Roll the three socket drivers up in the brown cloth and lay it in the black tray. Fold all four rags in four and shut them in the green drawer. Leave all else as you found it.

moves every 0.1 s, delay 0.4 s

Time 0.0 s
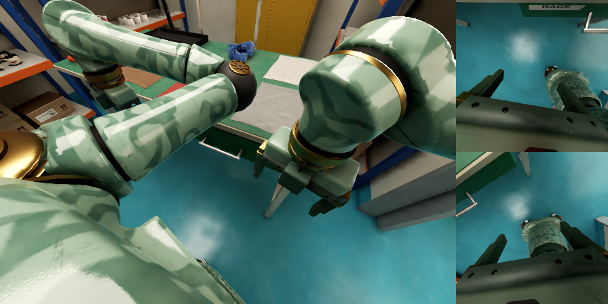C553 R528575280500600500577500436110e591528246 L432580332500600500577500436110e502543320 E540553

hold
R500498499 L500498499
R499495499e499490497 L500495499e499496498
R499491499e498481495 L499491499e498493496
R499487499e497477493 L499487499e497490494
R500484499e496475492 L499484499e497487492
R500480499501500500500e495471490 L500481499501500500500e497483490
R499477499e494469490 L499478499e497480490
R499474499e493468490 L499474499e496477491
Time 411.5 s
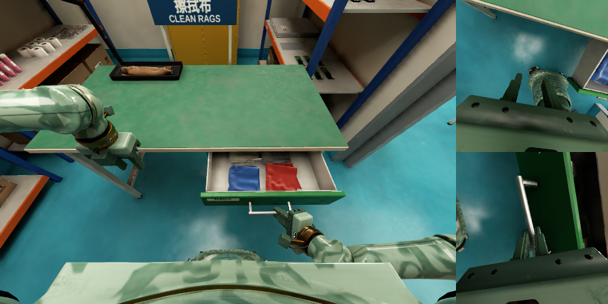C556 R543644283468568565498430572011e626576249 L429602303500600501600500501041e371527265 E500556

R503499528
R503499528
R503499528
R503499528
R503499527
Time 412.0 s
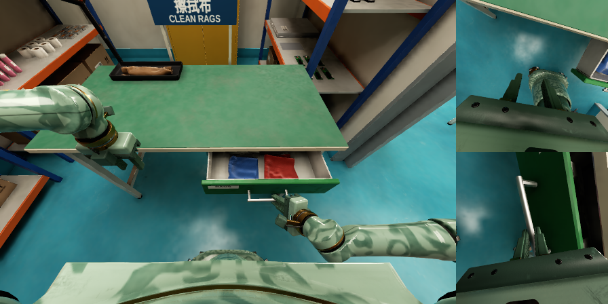C556 R543644294467568565498430572011e625575253 L429602303500600501600500501041e371527265 E500556

R503499527
R503499528
R503499528
R503499528
R503499528502504500500
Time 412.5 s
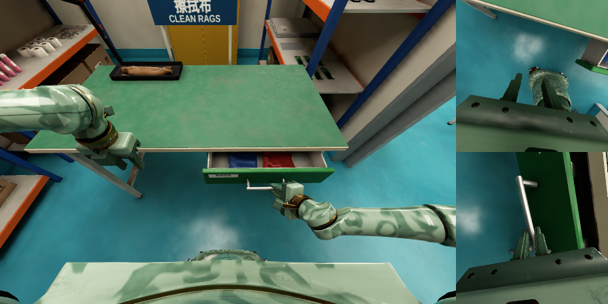C556 R543644305467568565498430572011e624574258 L429602303500600501600500501041e371527265 E500556

R504499525
R504499521502503500500
R504499516
hold
hold
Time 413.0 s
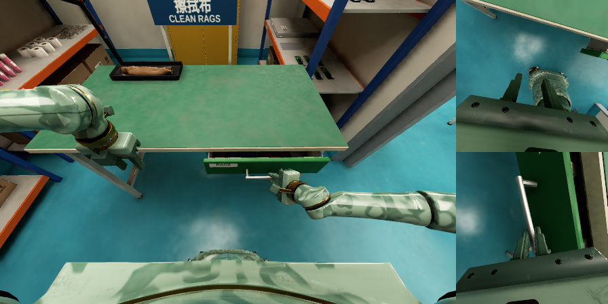C556 R543644316467568565498430572011e622573262 L429602303500600501600500501041e371527265 E500556

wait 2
R504499508
R504499509
R504499510
R504498511
R504498511
R504498511
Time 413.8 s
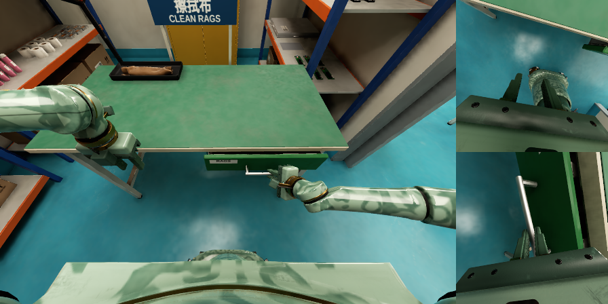C556 R543644319467568566498430572011e621573264 L429602303500600500600500501041e371527265 E500556

R504498511
R504498511
R504498511
R504498510
R504498510502503501500
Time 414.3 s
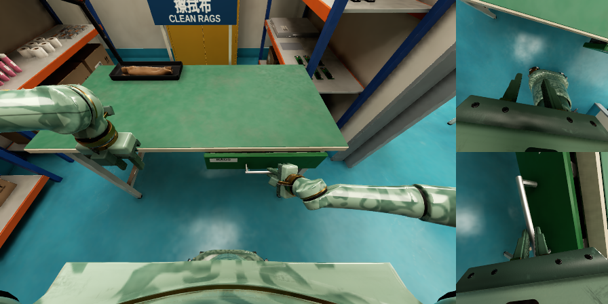C556 R543644321468568566498430572011e621573265 L429602302500600500600500501041e371527265 E500556

R504498511
R504498511
R504498511
R504498510502504500500
R504498511
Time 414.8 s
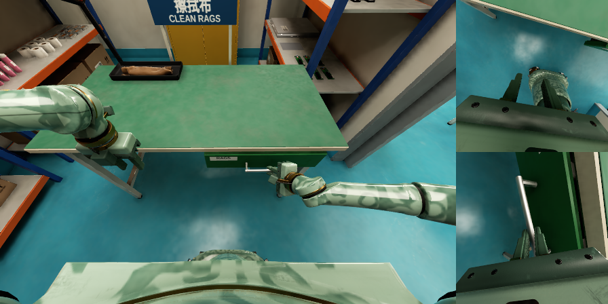C556 R543644323467568566499430571011e620573266 L429602302500600500600500501041e371527265 E500556

R504498511
R505498511
R505498511
R505498511
R505498511
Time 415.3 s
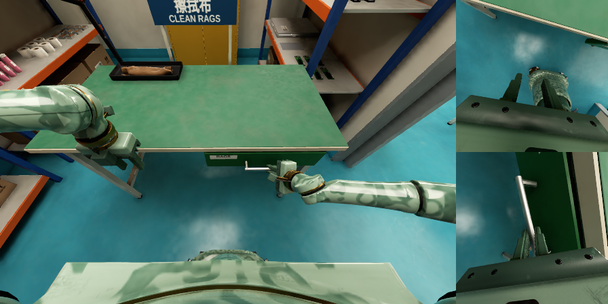C556 R543644325468568566499430571011e620573267 L429602302500600500600500501041e371527265 E500556

R505498511
R505498511
R505498512
R505498514503504501500
R500500501500500500500
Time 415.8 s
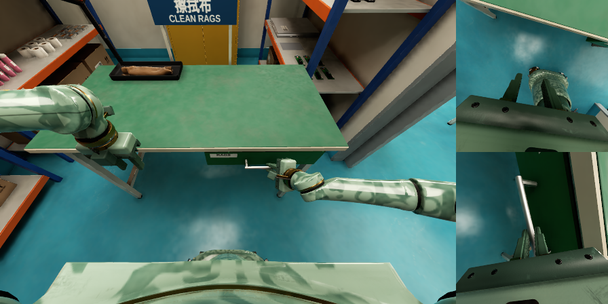C556 R543644326468568566499430571011e620572267 L429602302500600500600500501041e371527265 E500556

hold
hold
hold
hold
R500500500500500500500
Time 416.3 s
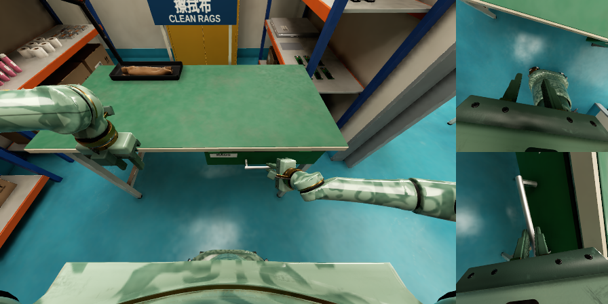C556 R543644326468568566498430572011e619572267 L429602302500600500600500501041e371527264 E500556

hold
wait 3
R500500500500500500519
hold
hold
hold
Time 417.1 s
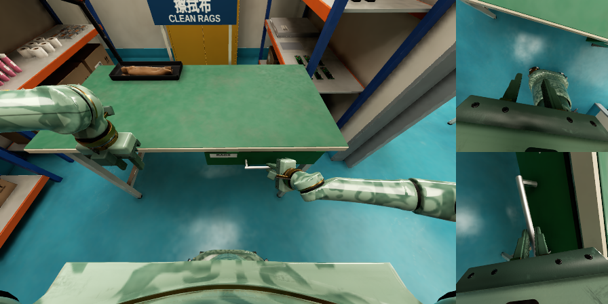C556 R543644326468568566498430572011e619572267 L429602302499600500600501501041e371527265 E500556

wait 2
R501494496
R504489491501501501500
R507485487
R509483483501501500509
R513484481499502499500
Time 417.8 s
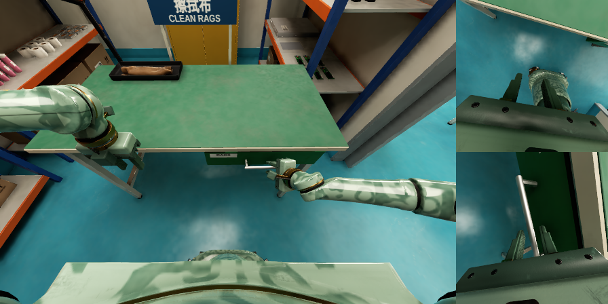C556 R543644326468568566498430572030e619572267 L429602302500600500600500501041e371527264 E500556

R517487480496502498516
R519490481495502498500
R520492481495502498508
R522494482495502498500
R522495484496501498504
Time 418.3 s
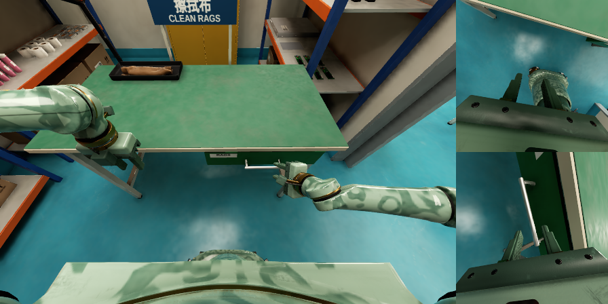C556 R548636317470569566500431572048e625568261 L429602302500600500600500501041e371527265 E500556

R518497488497501499500
R513499492498501499500
R507500496
hold
hold
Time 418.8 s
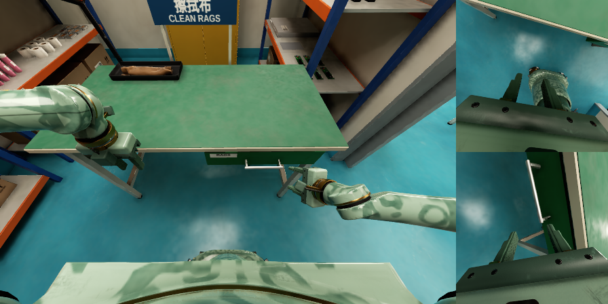C556 R559632308474575561500437578060e632559252 L429602302500600500600500501041e371527265 E500556

hold
hold
hold
R500500500
hold
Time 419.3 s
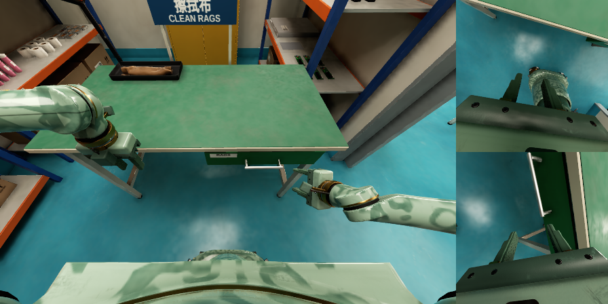C556 R562632307475576560500438579060e634556249 L429602302500600500600500501041e371527265 E500556

hold
hold
hold
hold
hold
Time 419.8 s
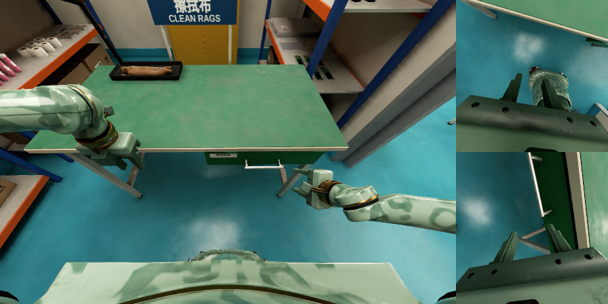C556 R562632307475576560500438579060e634556249 L429602302499600500600500501041e371527265 E500556

done
